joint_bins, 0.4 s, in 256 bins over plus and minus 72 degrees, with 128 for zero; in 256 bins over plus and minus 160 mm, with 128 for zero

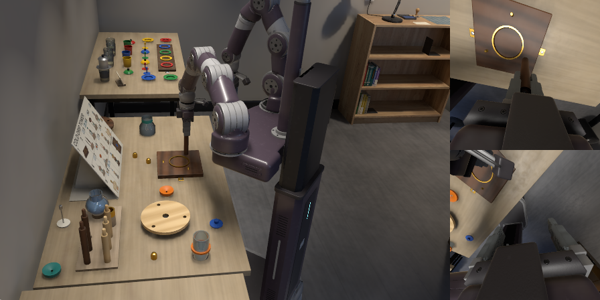R joints 5 1 21 136 0 22 -8, 289 -211 292, 0 0 -100, 5 -100 0, 94. L joints -39 58 15 67 -1 39 83, 446 -122 142, 0 1 -100, 68 -73 0, 21. Torso joints 737. Base. Camera -521 1299 1103, 40 -75 -52, -86 -50 6

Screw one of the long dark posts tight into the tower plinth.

128 128 128 128 128 128 128 255 128 127 129 128 128 127 43 0 128 128 128 128
